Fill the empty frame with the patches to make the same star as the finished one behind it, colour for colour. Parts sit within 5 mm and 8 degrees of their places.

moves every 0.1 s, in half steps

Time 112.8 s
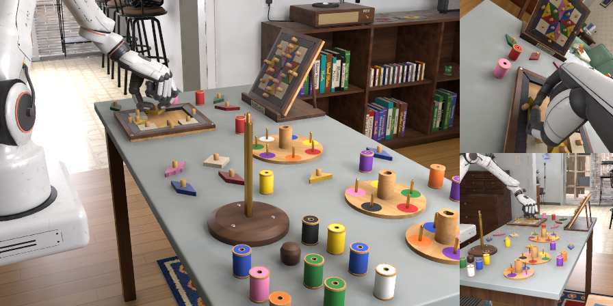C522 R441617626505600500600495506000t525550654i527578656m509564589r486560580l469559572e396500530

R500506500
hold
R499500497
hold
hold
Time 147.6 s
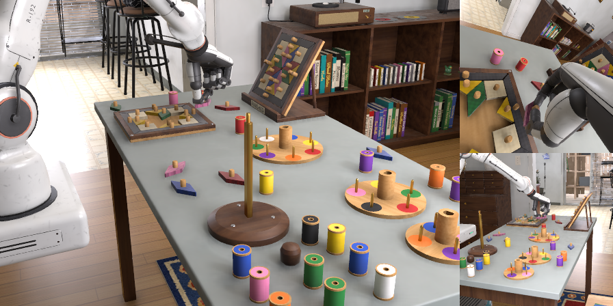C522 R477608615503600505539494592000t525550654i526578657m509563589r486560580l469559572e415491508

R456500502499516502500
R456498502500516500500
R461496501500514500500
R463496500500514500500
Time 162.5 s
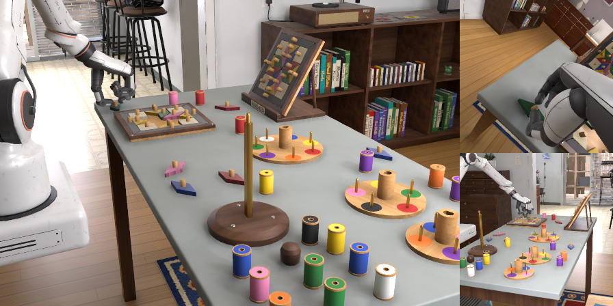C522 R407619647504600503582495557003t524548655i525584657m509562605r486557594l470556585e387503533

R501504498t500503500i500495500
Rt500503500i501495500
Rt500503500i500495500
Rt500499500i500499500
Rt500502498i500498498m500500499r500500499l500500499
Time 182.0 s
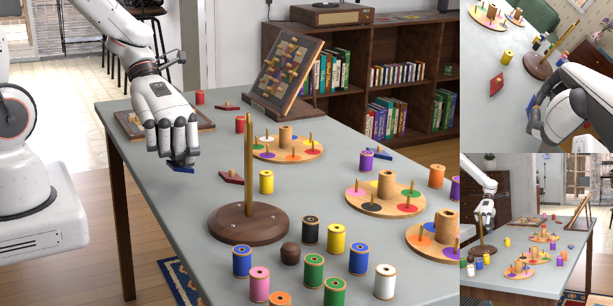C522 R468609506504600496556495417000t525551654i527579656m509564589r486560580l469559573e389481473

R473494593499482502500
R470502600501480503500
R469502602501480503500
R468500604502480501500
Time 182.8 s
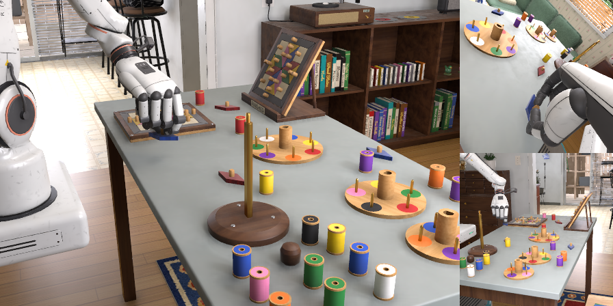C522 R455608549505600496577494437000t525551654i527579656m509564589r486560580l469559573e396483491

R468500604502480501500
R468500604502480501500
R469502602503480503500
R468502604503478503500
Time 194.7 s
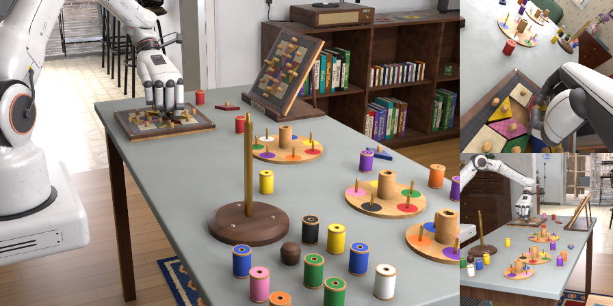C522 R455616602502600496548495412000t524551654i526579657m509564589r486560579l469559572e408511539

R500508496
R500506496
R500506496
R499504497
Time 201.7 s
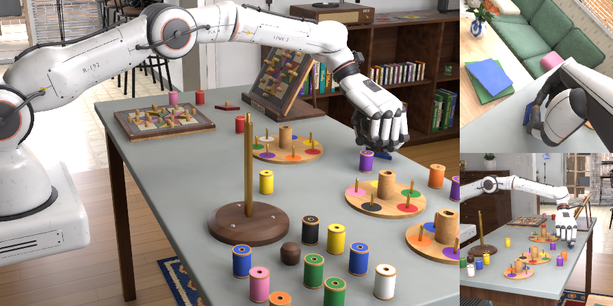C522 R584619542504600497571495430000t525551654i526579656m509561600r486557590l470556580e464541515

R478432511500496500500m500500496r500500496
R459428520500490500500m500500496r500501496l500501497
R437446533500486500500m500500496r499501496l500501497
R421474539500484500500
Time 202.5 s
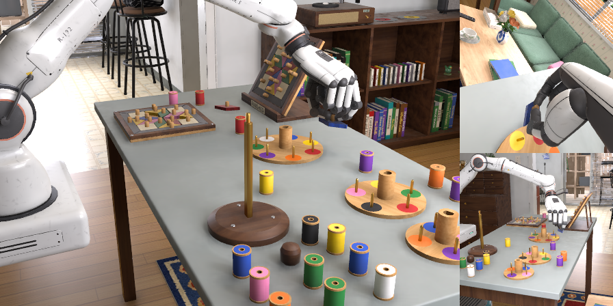C522 R556605558506600497585494448000t524551654i526579657m509562591r486558581l469558573e443509514

R402498549501478503500
R402500549499478502500
R402498551499478502500
R402498551501478503500
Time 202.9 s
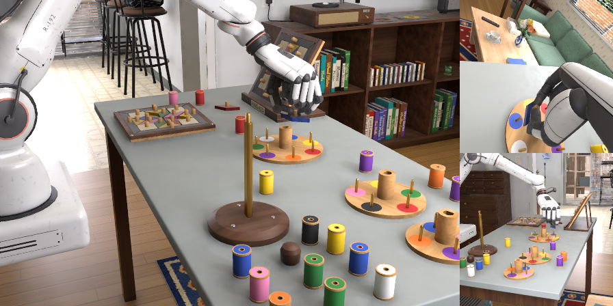C522 R535605569506600498592493463000t524551654i526579657m509564589r486560580l469559573e430500512

R402498551501478503500
R402498551501478503500
R402498551500478504500
R402498551500478504500
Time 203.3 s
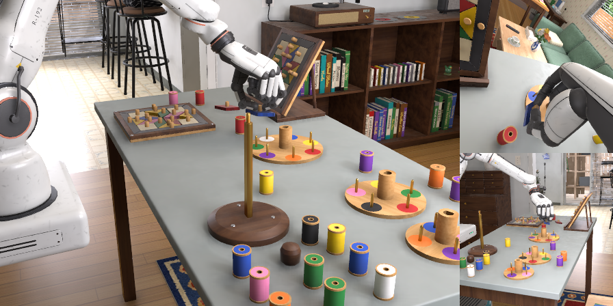C522 R513605580506600499597494478000t524551654i526579657m509564589r486560580l469559573e419494511

R401498552501478503500
R402498551501478503500
R401498552501478503500
R402498551499478502500
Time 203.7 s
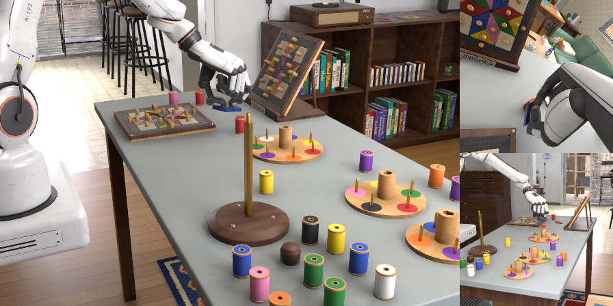C522 R492605592506600500600494495000t524551654i526579657m509564589r486560580l469559573e410491510

R400498550499476502500
R404498549501478503500
R409498549501480503500
R416502546501480503500
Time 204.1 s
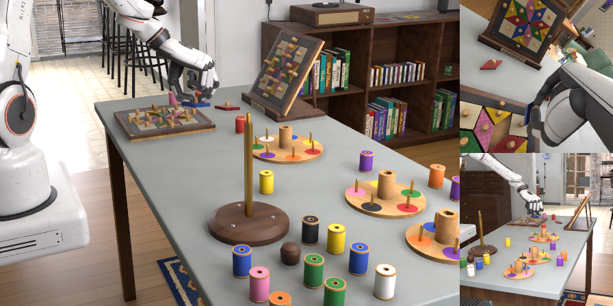C522 R471605603506600500599494511000t524551654i526579657m509564589r486560580l469559573e403489510

R434518536501484503500
R453534524501490503500
R476538512501494503500
R490530504
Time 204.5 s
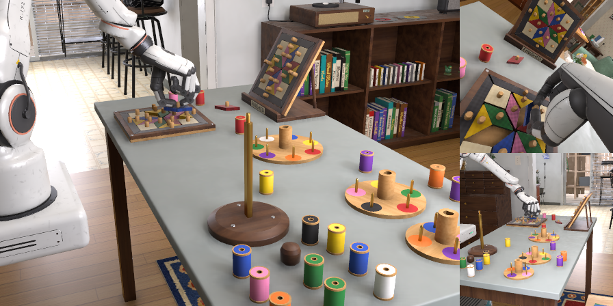C522 R460610609506600501598494519000t524551654i526579657m509564589r486560580l469559573e401490514

R498514499
hold
hold
hold
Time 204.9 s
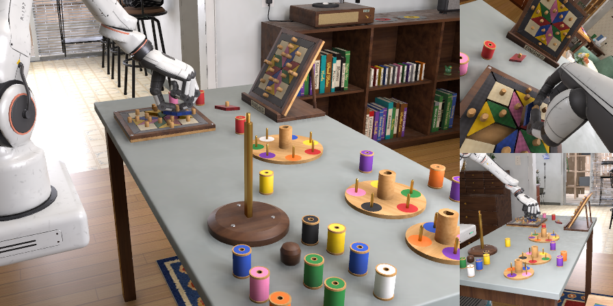C522 R459613609505600501598495520000t524551654i526579657m509564589r486560580l469559573e402491514

hold
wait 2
R503498499
hold
hold
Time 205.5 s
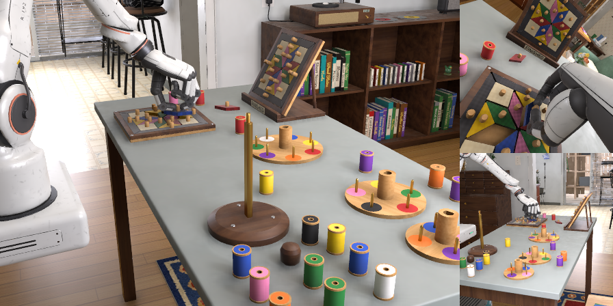C522 R460613609505600501598495520000t524551654i526579657m509564589r486560580l469559573e402491514

hold
R498500499500502500500
R496504498501508498500
R496508498501510498500
R499508497
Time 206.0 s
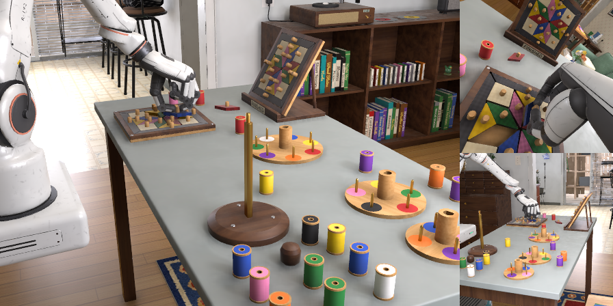C522 R459614609506600501599494516000t524551654i526579657m509564589r486560580l469559573e402492516

R501508498
R501510498
R499510497
R498508499
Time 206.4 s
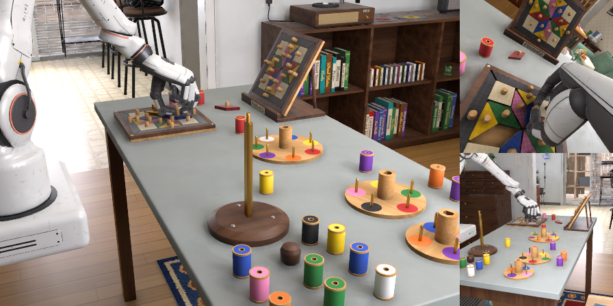C522 R459616609506600501599494515000t524551654i526579657m509564589r486560580l469559573e402493517

R498506499
R498506499
R499504497
hold
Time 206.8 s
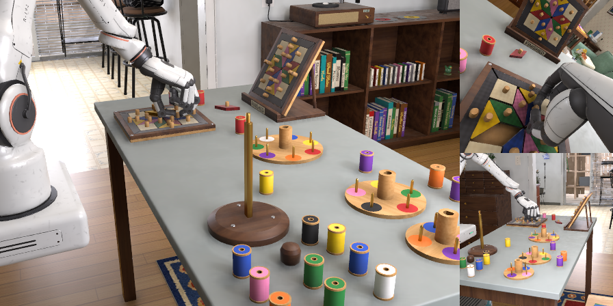C522 R459618609506600501599494515000t524551654i526578657m509564589r486560580l469559573e402493518

Rt502506498i501494497r500501499
hold
hold
Rt500503499i500497499
Rt499500500i500500501r500499500
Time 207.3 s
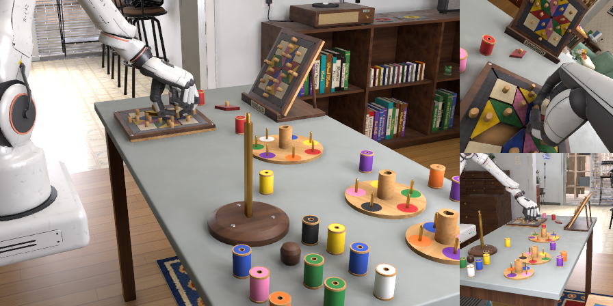C522 R459618609506600501599494515000t524550655i526579657m509564589r486561579l469559572e402493518

R501496498t500499500i500501500
Rt500498500i500502500
Rt500498499i500502499
R498494499t500497499i500503499
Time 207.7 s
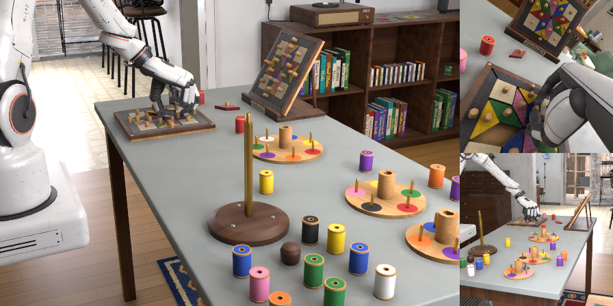C522 R459618609505600501599494515003t524548654i526581657m509564589r486560580l469559572e402493518

R498478499t500492500i499510500m500499506r500499505l501498503
R502462501499500502500t500494501m500498510l501496505
R513454510499502502500i499507500m500498511r500496507l501497508
R530458523500506500500m500500509r500499508l500499505
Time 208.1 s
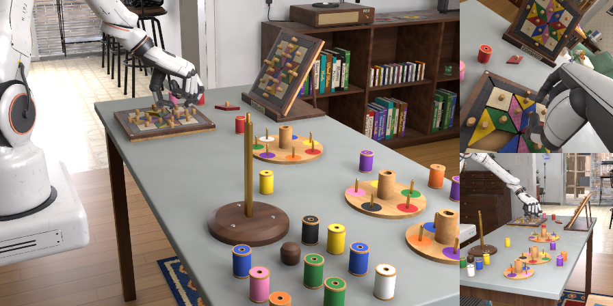C522 R461610611505600501599495514013t524541655i525590657m509561600r486557586l469555579e402492516

R549474544500512500500t501501500m500500506r500499506l501500503
R566492560500516500500r500501505l501500502
R575500570500518500500m500500502r500500503l501500502
R578498573501518498500l500500503
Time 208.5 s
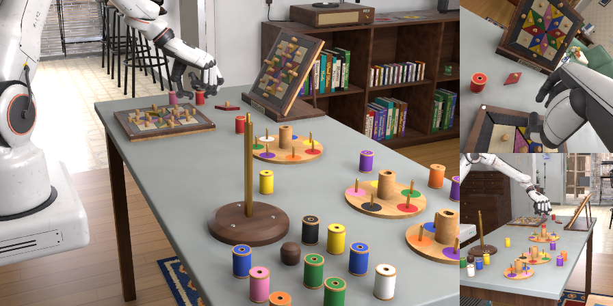C522 R475608625504600500600496502012t525542655i525591657m509561605r486557593l470556582e408500527

R577498570501518498500r500500502
R572498566503516499500l500500502
R563506558503514499500
R554516548503512497500
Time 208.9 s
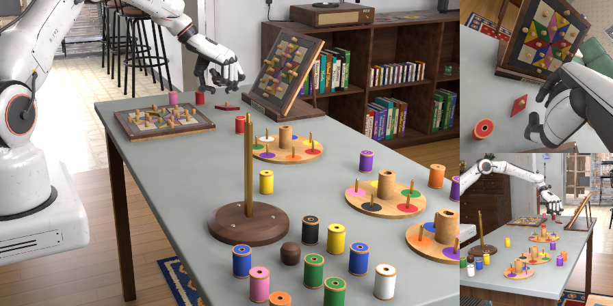C522 R490610638504600499599496490012t525542655i525591657m509562605r486557594l469556584e417518542

R537524532502508496500
R519524516
R507514505
hold
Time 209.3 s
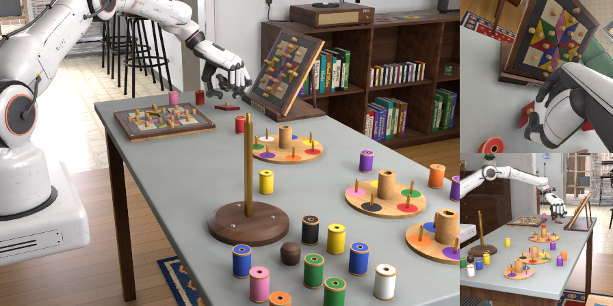C522 R494614642505600499599495488012t525542655i525591657m509562605r486557594l469556584e420528548

R499498497503500499500
hold
Rt500501500i500499500
R499504497t499505500i500495500
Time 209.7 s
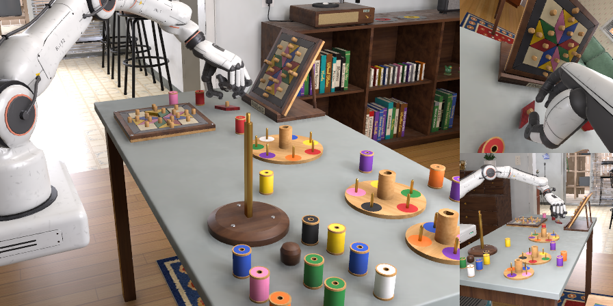C522 R494614642505600500599495488012t525543655i525591657m509562605r486557594l469556584e420527547

R499514497
R499522497t500504500i501495500
R498522499t501502500i501495500
R499514497t500502500i500495500
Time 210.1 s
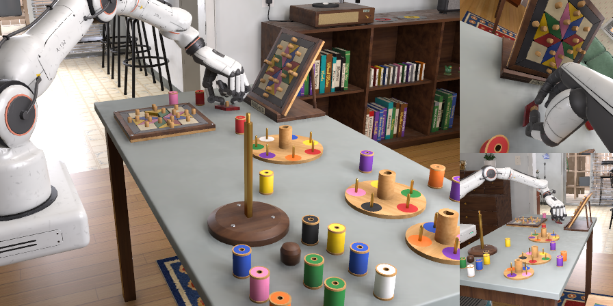C522 R494619642505600499599495488004t525548655i526584657m509562605r486557594l469556584e420529548

R499508497t500503500i500495500
R499504497t500503500i501495500
Rt500504500i501494500
Rt500499499i500499499
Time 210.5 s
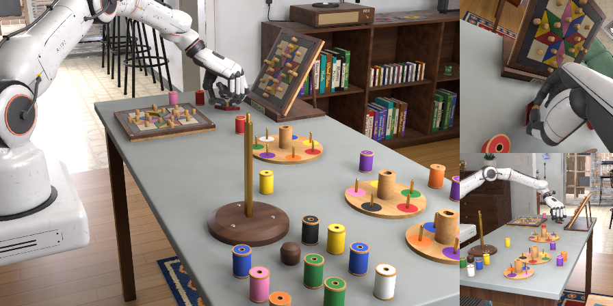C522 R494620642505600500599495487000t524550655i526579658m509562605r486557594l469556584e420529548

Rt500502498i500498498r499500499
Rt501504497i501496497m500500496r500500496l501501497
Rt501506497i501495497l501501496
Rm500500495r500500496
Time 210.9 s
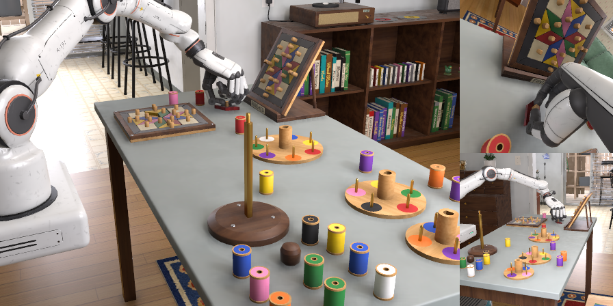C522 R494620642505600500599495488000t525550654i526579656m509562601r486557591l470557581e420529548

Rt500506498i500495498m500500495r500500496l501501497
R499496497r500500496l501501497
Rm500500496r500500496l501501497
R499496497i501495498m500500496r500501496l500501497
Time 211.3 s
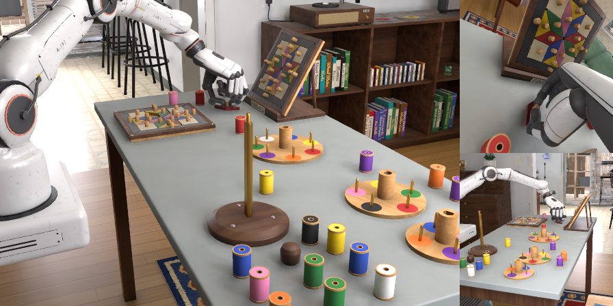C522 R494620642505600500599495488000t524551654i526579656m509562596r486557586l470558577e420529548

R499496497
Rt501505498m500500496r499501496l500501497
Rm500500496r499501496l500501497
R499490497
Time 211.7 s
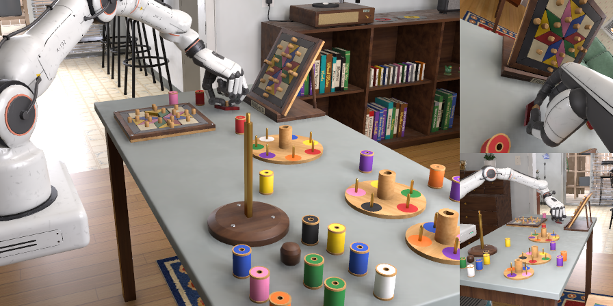C522 R494620642505600500599495488000t524551654i526579657m509562591r486558581l469559574e420529548

R495472496m500502498r500502498l500501498
R486454492500504500500
R464444483500510500500
R439448471500518500500m500501499r499502499
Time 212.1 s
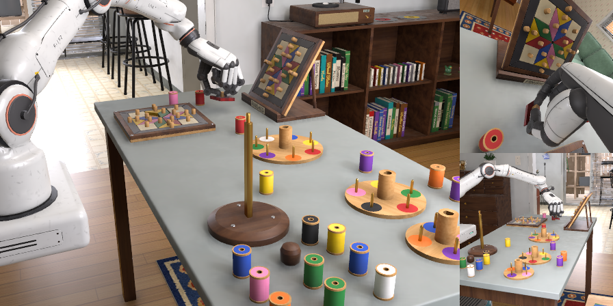C522 R489611640505600500598495483000t524551654i526579657m509564590r486560580l469560572e418524546

R416466462500524500500
R406488455498526499500
R399500452497528501500
R399498452497528501500
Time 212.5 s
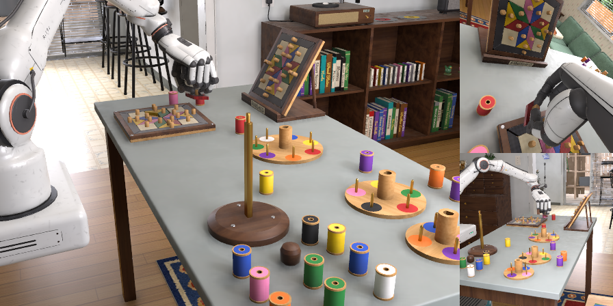C522 R469608631505600500593495463000t524551654i526579657m509564589r485561580l469560572e409515542

R395498451497530501500
R397500451497530503500
R402500454497528503500
R412502457497524503500
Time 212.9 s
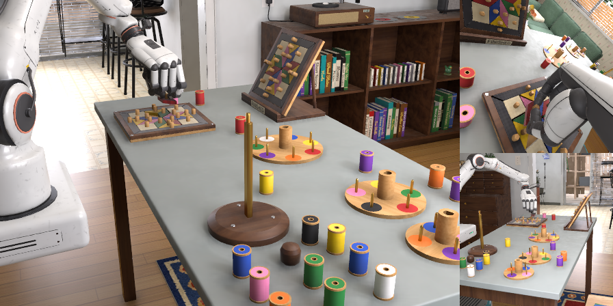C522 R447608621505600499583495445000t524551654i526579657m509564589r485561580l469560572e401509539

R431508468497520501500
R455516477497514501500
R477522488
R491522494498502504500
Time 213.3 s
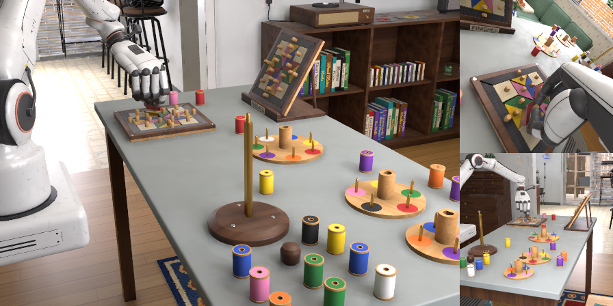C522 R439612617505600497579495439000t524551654i526579656m509564589r485561580l469560572e397509539

R500514496
hold
R501498498
hold
R501500498500496500500
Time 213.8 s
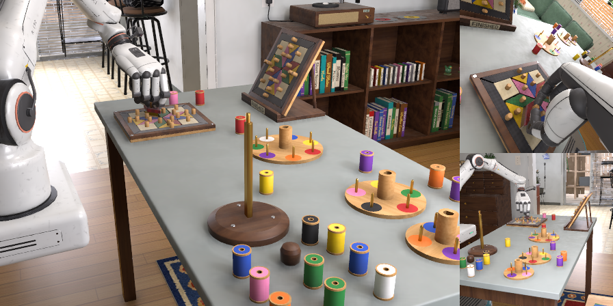C522 R439613617504600497579495438000t524551654i526579657m509564589r485561580l469560572e397510540

R501500498500482500500
R500500500500470500500
R500502500500464500500
R501502498500468500500
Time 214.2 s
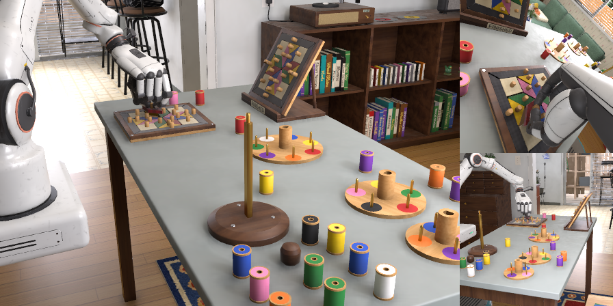C522 R439614617504600497589495455000t524551654i526579656m509564589r485561580l469560572e396506536

R499502497501482498500
R498504499
R500506500
R501506498
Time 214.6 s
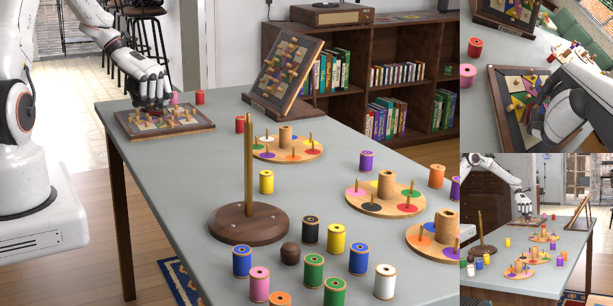C522 R439615617505600498592495462000t524551654i526579657m509564589r485561580l469560572e396504535

R501506498
R499506497
R499506497
R500510496
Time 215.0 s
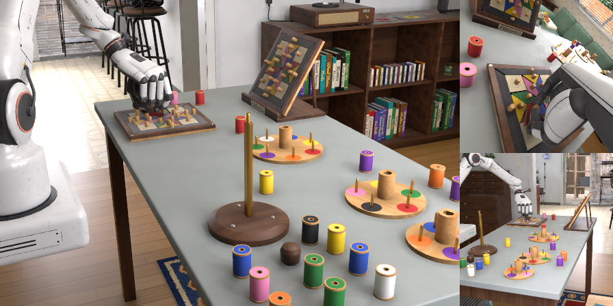C522 R439616617505600498592495462000t524551654i526579656m509564589r485561580l469560572e396505535

R501498498
R499498497
hold
hold
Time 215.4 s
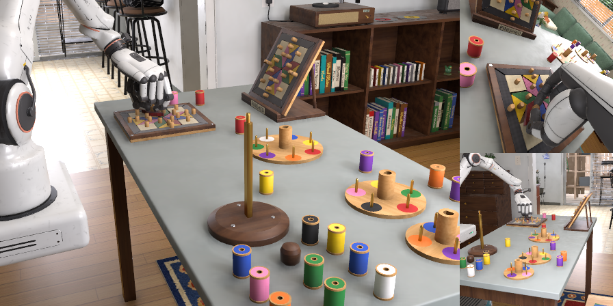C522 R439616617505600498592495462000t525551654i526579656m509564589r485561580l469560572e396505535

hold
hold
hold
R500498496500496500500
R500496494500492500500
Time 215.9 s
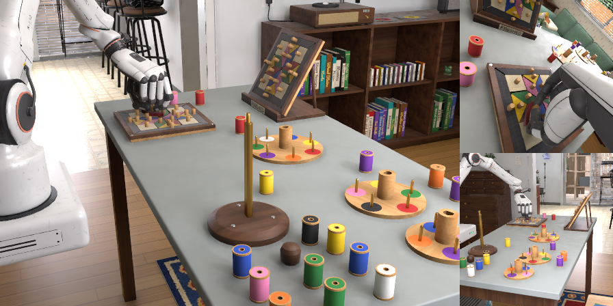C522 R439616617505600498593495464000t525551654i526579656m509564589r485561580l469560572e396504535

R500496496500492500500
R498498499
R497498501500508500500
R499498502502520501500
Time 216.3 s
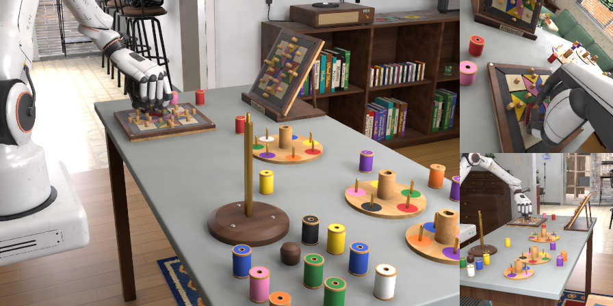C522 R439616617505600498592495462000t525551654i526579656m509564589r485561580l469560572e396504535

R502498501502516501500
R503498499500504500500
R503498497499488502500
R504500495500480500500
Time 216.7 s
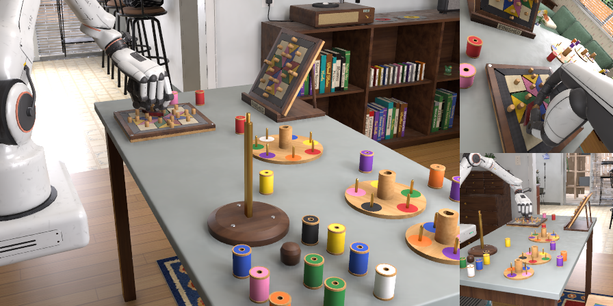C522 R440616617504600498593495463000t525551654i526579656m509564589r485561580l469560572e396505535

R502498494500484500500
R498498495500494500500
R497498497500508500500
R496498498500514500500
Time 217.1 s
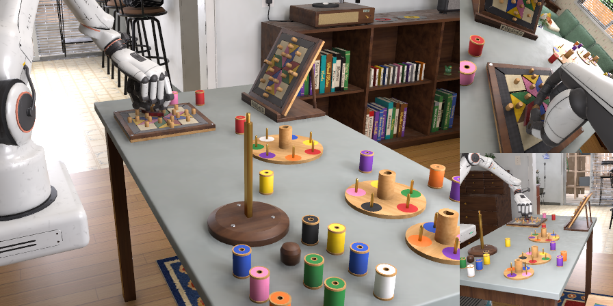C522 R439616617504600498593495463000t525551654i526579656m509564589r485561580l469560572e396503534

R497500501
R500502500
R501504498500498500500
R501506498
